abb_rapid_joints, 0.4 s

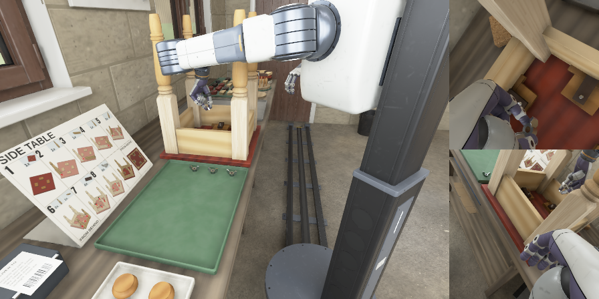R joints 30 49 -21 96 94 -91 -53, 477 -276 965, -12 7 -99, 17 98 5, 60, tips 15 9 124, 21 84 125, 4 85 126, -13 85 122, -28 87 109. L joints 79 31 -89 75 72 -79 73, 621 159 934, -39 -21 -90, -81 -39 44, 5, tips 16 -33 123, 16 -61 125, 7 -45 63, -10 -43 56, -22 -41 51. Torso joints 754. Base. Camera -342 644 1284, 76 -45 -47, -52 -85 -3
T_ROB_R: MoveAbsJ [30.1,49.4,-20.6,95.9,93.8,-91.3,-52.8], vmax, fine, tool0;
T_ROB_R: g_MoveTo 59.9;
T_ROB_R: Set_thumb [15.1,9.3,124.4];
T_ROB_R: Set_index [20.9,84.0,124.9];
T_ROB_R: Set_middle [3.9,84.5,125.8];
T_ROB_R: Set_ring [-12.7,85.2,121.5];
T_ROB_R: Set_little [-27.8,86.7,109.3];
T_ROB_L: MoveAbsJ [78.7,30.9,-88.6,75.3,71.6,-79.0,72.9], vmax, fine, tool0;
T_ROB_L: g_MoveTo 4.5;
T_ROB_L: Set_thumb [15.5,-33.4,123.5];
T_ROB_L: Set_index [16.2,-60.7,124.9];
T_ROB_L: Set_middle [6.8,-45.1,62.8];
T_ROB_L: Set_ring [-10.0,-43.1,55.9];
T_ROB_L: Set_little [-21.8,-41.4,51.3];
Set_torso [753.9];
Set_base [0.0,0.0,0.0];

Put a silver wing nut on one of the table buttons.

T_ROB_R: MoveAbsJ [29.9,49.4,-20.6,95.9,93.7,-91.2,-52.9], vmax, fine, tool0;
T_ROB_R: g_MoveTo 60.1;
T_ROB_R: Set_thumb [15.1,8.9,124.4];
T_ROB_R: Set_index [20.9,84.2,124.9];
T_ROB_R: Set_middle [3.9,84.3,125.7];
T_ROB_R: Set_ring [-12.8,85.8,121.5];
T_ROB_R: Set_little [-27.9,86.6,109.4];
T_ROB_L: MoveAbsJ [79.9,19.4,-92.0,59.8,68.7,-84.5,85.3], vmax, fine, tool0;
T_ROB_L: g_MoveTo 0.0;
T_ROB_L: Set_thumb [15.8,-43.1,120.6];
T_ROB_L: Set_index [17.6,-50.7,121.8];
T_ROB_L: Set_middle [6.8,-44.5,62.7];
T_ROB_L: Set_ring [-10.2,-43.3,55.6];
T_ROB_L: Set_little [-21.2,-40.6,51.2];
Set_torso [755.1];
